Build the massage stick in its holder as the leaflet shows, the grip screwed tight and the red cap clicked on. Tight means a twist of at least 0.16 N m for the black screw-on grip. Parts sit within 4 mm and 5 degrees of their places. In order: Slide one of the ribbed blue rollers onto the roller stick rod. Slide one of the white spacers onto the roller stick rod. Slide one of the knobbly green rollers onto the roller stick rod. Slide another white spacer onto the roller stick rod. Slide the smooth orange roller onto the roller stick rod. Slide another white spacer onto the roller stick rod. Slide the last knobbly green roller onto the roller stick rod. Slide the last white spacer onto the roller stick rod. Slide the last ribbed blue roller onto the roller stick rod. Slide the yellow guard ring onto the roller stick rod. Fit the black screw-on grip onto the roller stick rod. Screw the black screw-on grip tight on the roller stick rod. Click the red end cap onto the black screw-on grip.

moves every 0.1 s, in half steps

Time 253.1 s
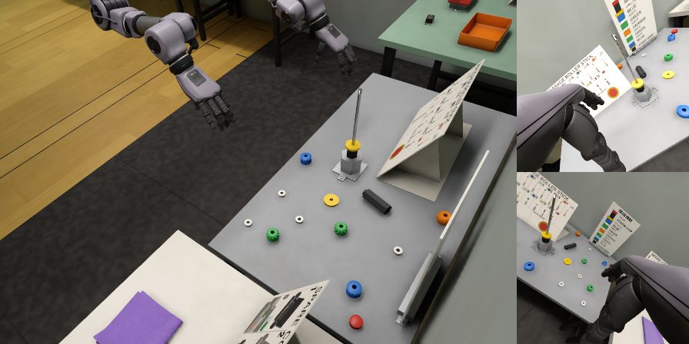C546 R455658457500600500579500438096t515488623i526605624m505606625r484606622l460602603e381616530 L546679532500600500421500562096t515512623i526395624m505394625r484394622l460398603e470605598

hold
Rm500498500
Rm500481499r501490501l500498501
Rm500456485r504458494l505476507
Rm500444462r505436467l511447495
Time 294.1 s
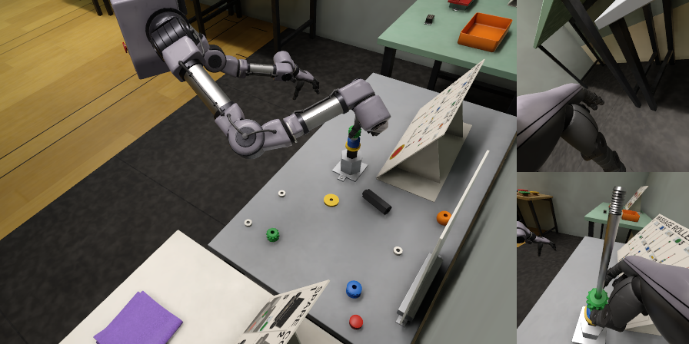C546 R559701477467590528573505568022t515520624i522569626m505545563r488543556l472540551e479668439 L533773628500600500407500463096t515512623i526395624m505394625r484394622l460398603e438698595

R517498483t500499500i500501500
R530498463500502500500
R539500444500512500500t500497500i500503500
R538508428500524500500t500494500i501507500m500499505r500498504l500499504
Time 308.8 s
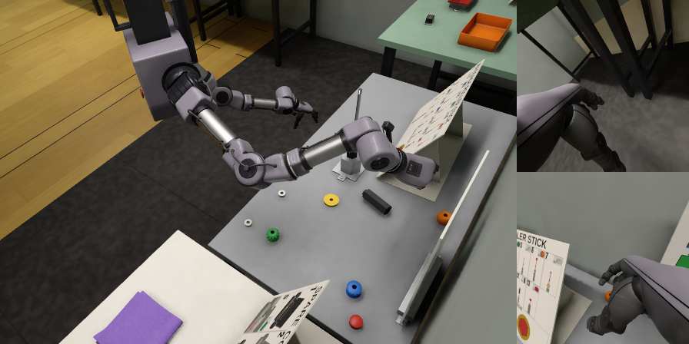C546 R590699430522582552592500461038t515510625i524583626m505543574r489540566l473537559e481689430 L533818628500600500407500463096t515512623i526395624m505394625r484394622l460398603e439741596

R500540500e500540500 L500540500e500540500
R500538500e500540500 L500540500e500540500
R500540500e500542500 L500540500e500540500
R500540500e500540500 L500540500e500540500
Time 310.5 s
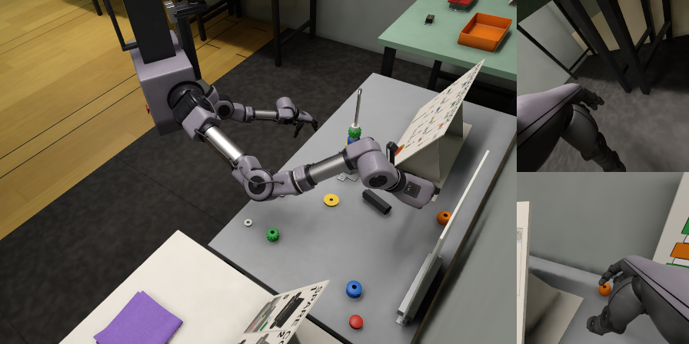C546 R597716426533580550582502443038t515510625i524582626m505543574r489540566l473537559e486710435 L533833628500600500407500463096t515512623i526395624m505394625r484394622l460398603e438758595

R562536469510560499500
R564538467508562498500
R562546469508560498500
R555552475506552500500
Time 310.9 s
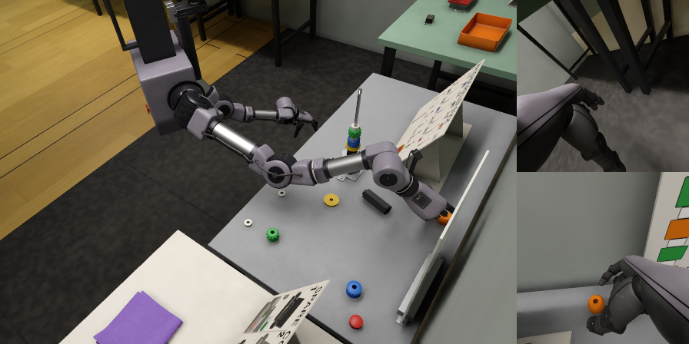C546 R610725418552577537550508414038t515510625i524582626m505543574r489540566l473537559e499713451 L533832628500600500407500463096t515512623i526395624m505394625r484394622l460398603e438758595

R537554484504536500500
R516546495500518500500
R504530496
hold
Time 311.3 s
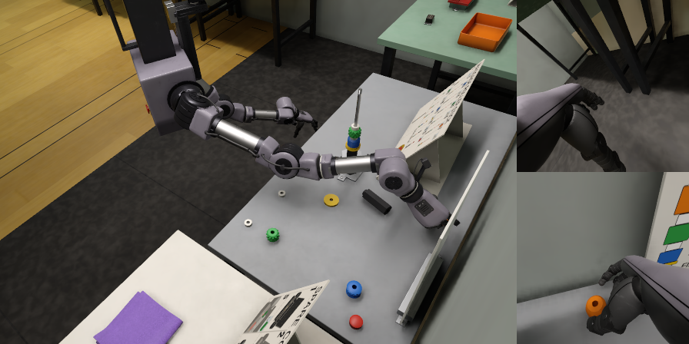C546 R614733417556577532540509409038t515510625i524582626m505543574r489540566l473537559e504712460 L533833628500600500407500463096t515512623i526395624m505394625r484394622l460398603e438758595

hold
hold
R504510502t500498500i500499500
R506520504t500502500i499495500
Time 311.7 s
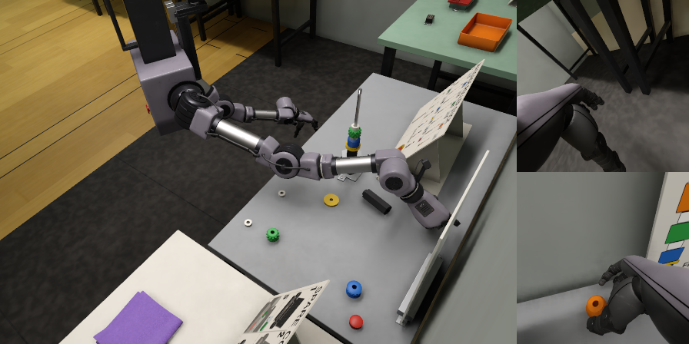C546 R615734417556577531540508409038t515509625i524582626m505543574r489540566l473537559e505712460 L533832628500600500407500463096t515512623i526395624m505394625r484394622l460398603e438758595

R506524504
R506524502i499495500
R504522500t500502500i499495500
R504518500t500502500i499495500
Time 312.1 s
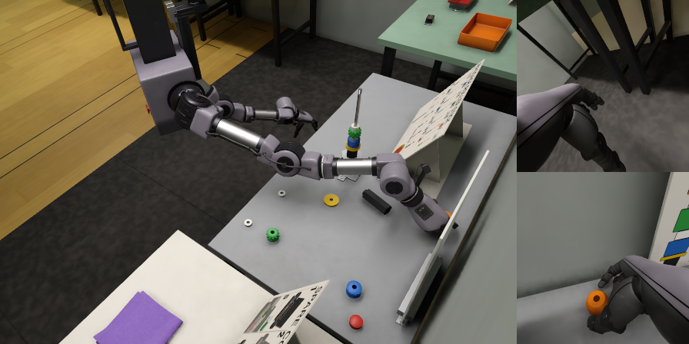C546 R616739418556577531540508409033t515512625i523575626m505543574r489540566l473537559e505712462 L533832628500600500407500463096t515512623i526395624m505394625r484394622l460398603e438758595

R502512500t500503500i499495500
R500506500t500503500i499495500
Rt500504500i499494500
Rt500505500i499494500
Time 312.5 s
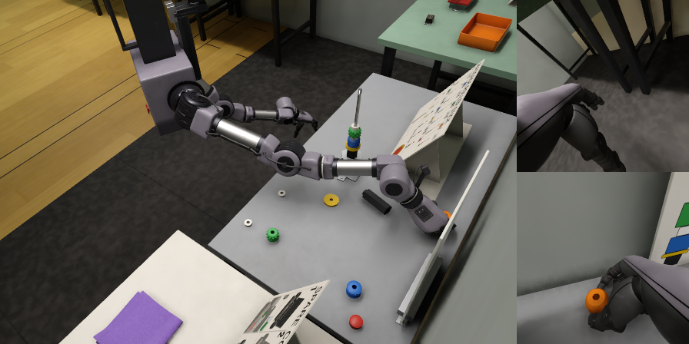C546 R616741418556577531540508409026t515515625i522569626m505543574r489540566l473537559e506712462 L533833628500600500407500463096t515512623i526395624m505394625r484394622l460398603e438758595

Rt500505500i499494500
Rt500504499i499496499
Rt501510498i499491497m500500498r500500498l500501499
Rt501515497i499486495m500500497r500500497l500500497
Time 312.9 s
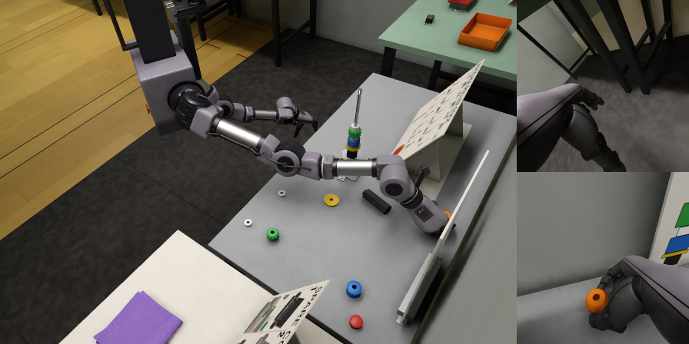C546 R616741418556577531540508409024t514516624i522568626m505543573r489540565l473538558e506712462 L533833628500600500407500463096t515512623i526395624m505394625r484394622l460398603e438758595

Rt502516498m500500497
Rt502516498i499485496m500500497r500500497l500500498
Rm500500497r500500497l500500498
Rm500500497l500500498
Rm500500497r500500497l500500498
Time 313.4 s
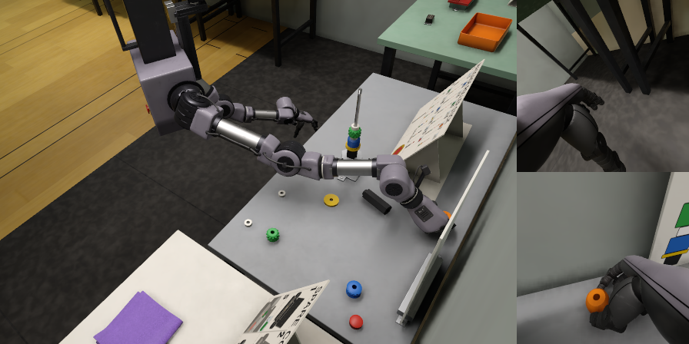C546 R616740418556577531540508409023t514517624i522567626m505543568r489540560l473537554e506712462 L533833628500600500407500463096t515512623i526395624m505394625r484394622l460398603e438758595

hold
Rt503515497m500500497r500501497l500501498
R500488500 L495500510
R500468500m500500497r500501498l500501498 L489500527
R500454500 L484500543
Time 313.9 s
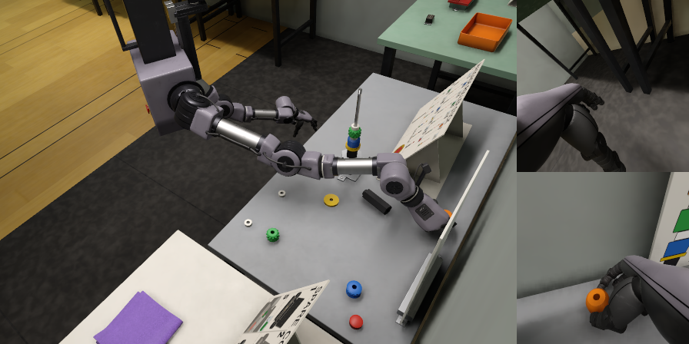C546 R616737418556577531540508409023t514518624i522567626m505543565r488541557l473538552e506711462 L532833630500600500407500463096t515512623i526395624m505394625r484394622l460398603e437758596

R500454500 L481500551
R500468502i499484495m500501499r500501499l500501499 L481500549
R500486500 L484500541
R500498500 L489500525
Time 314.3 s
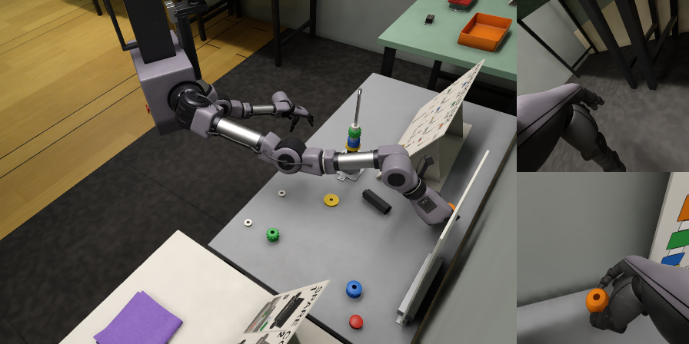C546 R616731418556577531540508409023t514517624i522567626m505544563r488542556l472539551e506708462 L528833640500600500407500463096t515512623i526395624m505394625r484394622l460398603e435760602

L495498510
hold
hold
hold
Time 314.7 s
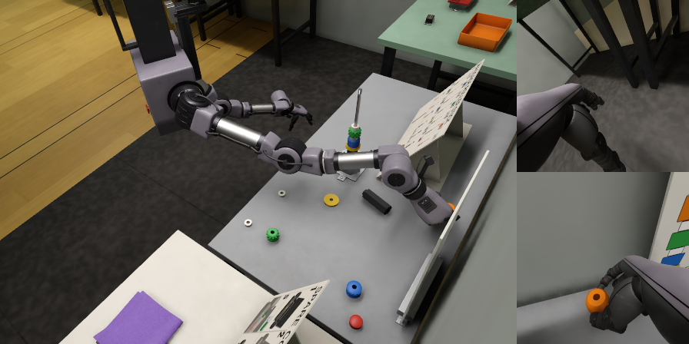C546 R616731418556577531540508409023t514517624i522567626m505544563r488542556l472540551e507708462 L528832641500600500407500463096t515512623i526395624m505394625r484394622l460398603e434761602

R500498500 L500498502
R500490500t504515498r500501500l500501500e500490500 L500492500e500490500
R500480500e500480500 L500480500e500478500
R500470500e500470500 L502470500e500468500
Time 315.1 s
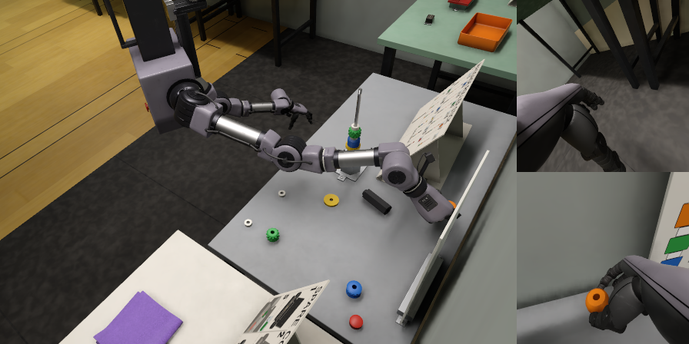C546 R616727418556577531540508409024t515517624i522567626m505544563r488543556l472540551e507706462 L527829642500600500407500463096t515512623i526395624m505394625r484394622l460398603e434758602

R500462500e500464500 L502462500e500462500
R500454500e500458500 L500456500e498460498
R500446500e502452500 L500448500e496460496
R500452500e502454500 L500452500e498460498
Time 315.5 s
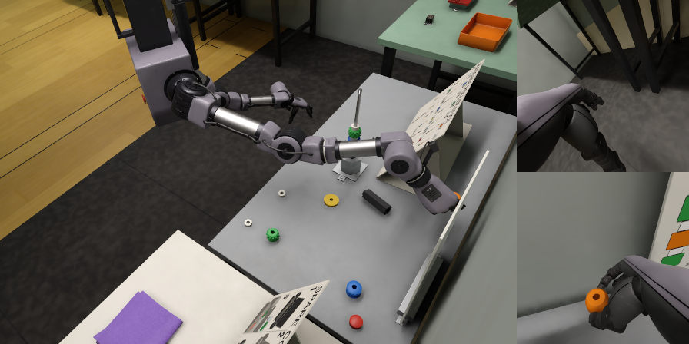C546 R616717418556577531540508409024t515517624i522567626m505544563r488543556l472540551e507697462 L528819642500600500407500463096t515512623i526395624m505394625r484394622l460398603e434750602

R500458500e500458500 L500458498e500460500
R500462500e500460500 L500462500e500460500
R500460500e500460500 L500460500e500460500
R500462500e500460500 L500462500e500460500
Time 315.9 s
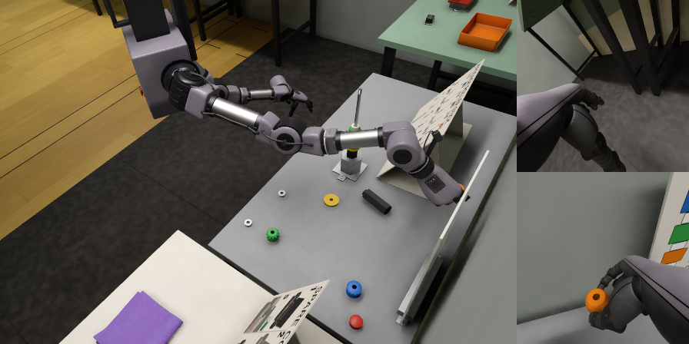C546 R616708418556577531540508409024t515517624i522567626m505544563r488543556l472540551e507688462 L528810642500600500407500463096t515512623i526395624m505394625r484394622l460398603e434741602

R500460500e500460500 L500460500e500460500
R500460500e500460500 L500460500e500460500
R500458500e500460500 L500460500e500460500
R500460500e500458500 L500460500e500458500
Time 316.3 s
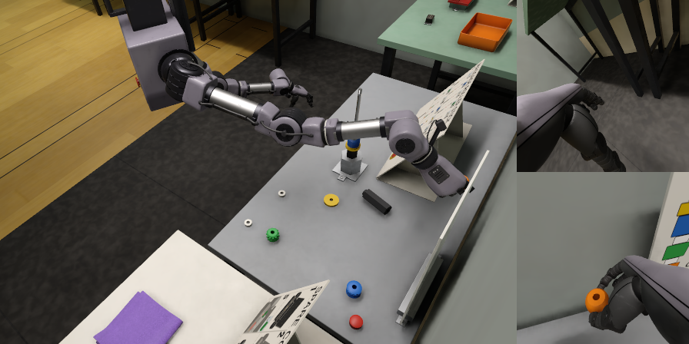C546 R616699418556577531540508409024t515517624i522567626m505544563r488543556l472540551e507679462 L528801642500600500407500463096t515512623i526395624m505394625r484394622l460398603e434733602

R500458500e500458500 L500458500e500458500
R500462500e500460500 L500460500e500458500
R500458500e500458500 L500460500e500458500
R500460500e500458500 L500460500e500460500
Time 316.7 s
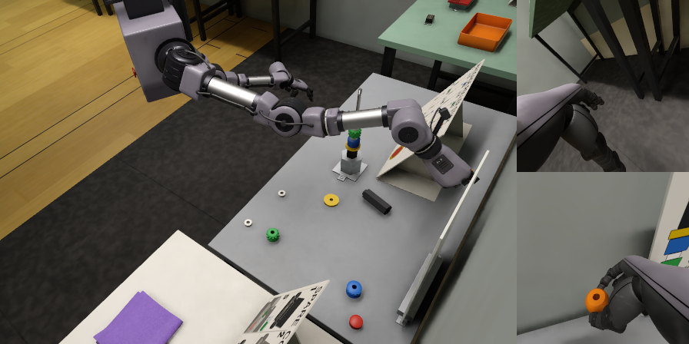C546 R616690418556577531540508409024t515517624i522567626m505544563r488543556l472540551e507670462 L528792642500600500407500463096t515512623i526395624m505394625r484394622l460398603e434723602

R500458500e500460500 L500460500e500460500
R500460500e500460500 L500460500e500458500
R500460500e500458500 L500460500e500458500
R500458500e500458500 L500458500e500460500
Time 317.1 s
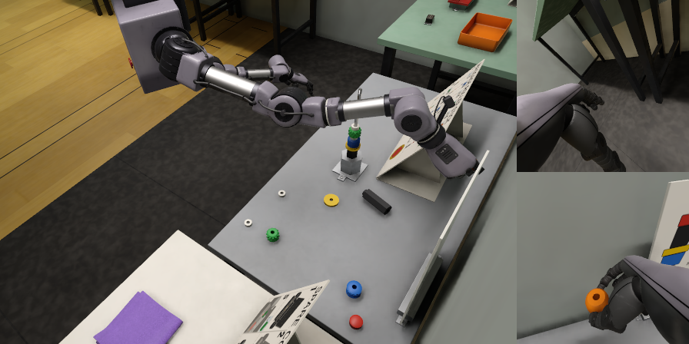C546 R616682418556577531540508409024t515517624i522567626m505544563r488543556l472540551e507661462 L528784642500600500407500463096t515512623i526395624m505394625r484394622l460398603e434715602

R500456500e500456500 L500456500e500458500
R500458500e500458500 L500458500e500458500
R500462500e500460500 L500462500e502458500
R500470500e498464500 L500470500e502458502
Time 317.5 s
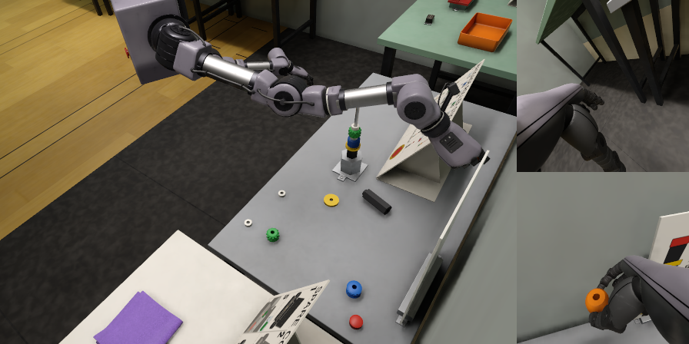C546 R616673418556577531540508409024t515517624i522567626m505544563r488543556l472540551e507653462 L528775642500600500407500463096t515512623i526395624m505394625r484394622l460398603e434706602

R500476500e498470500 L500476500e504464502
R500488500e500484500 L500488500e502482502
hold
hold
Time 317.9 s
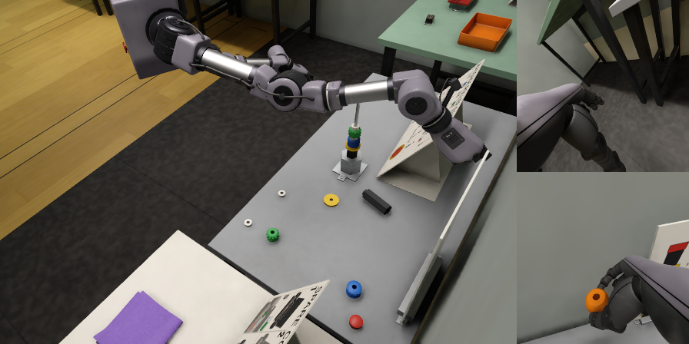C546 R616671418556577531540508409024t515517624i522567626m505544563r488543556l472540551e506648462 L527773642500600500407500463096t515512623i526395624m505394625r484394622l460398603e434701602

hold
hold
R490496509500488500500
R477492521500474500500
R462490532500460500500
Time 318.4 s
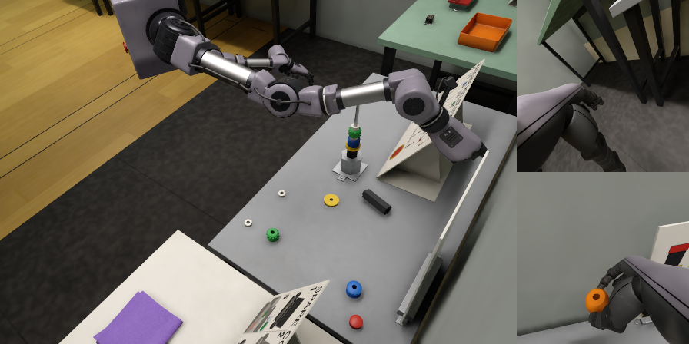C546 R613670420553577536547508412024t515517624i522567626m505544563r488543556l472540551e503653458 L528773642500600500407500463096t515512623i526395624m505394625r484394622l460398603e434701602

R454486544500448500500
R447482551502440500500
R443480557502434500500
R441480561502432500500
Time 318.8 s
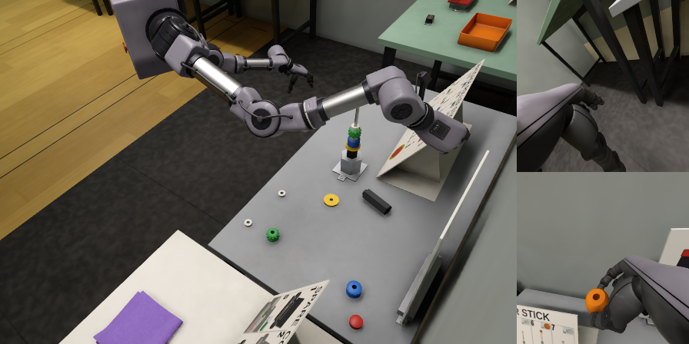C546 R602667431534577554579508439024t515517624i522567626m505544563r488543556l472540551e491656443 L528773642500600500407500463096t515512623i526395624m505394625r484394622l460398603e434701602

R441480561502432500500
R443480559502434502500
R443478561502432500500
R443478561502432500500t502516497
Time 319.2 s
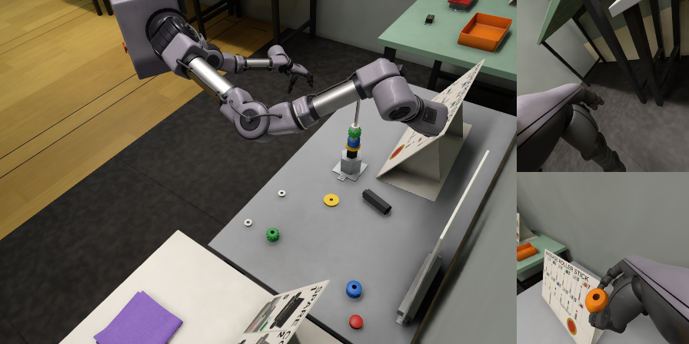C546 R589663445504577564598508483024t515517624i522567626m505544563r488543556l472540551e486651436 L528773642500600500407500463096t515512623i526395624m505394625r484394622l460398603e434701602

R443480563502432500500
R443480565502432500500
R443480565500434502500
R445480565500440502500
